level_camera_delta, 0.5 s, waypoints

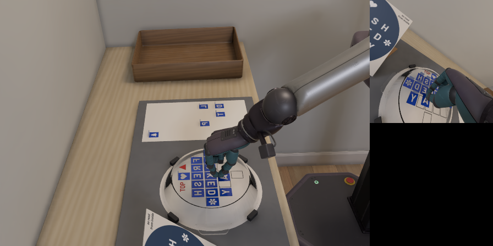R 53 655 603, -7 100 1, -99 -7 12, 0, tips 15 41 124, 16 53 125, 6 44 65, -10 42 58, -22 41 52. Base. Camera 750, -3 63 77, 100 4 0

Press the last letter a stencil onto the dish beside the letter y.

R502511497500500500500t501506499i501494498m500500500r500500500l501499501 B500500500
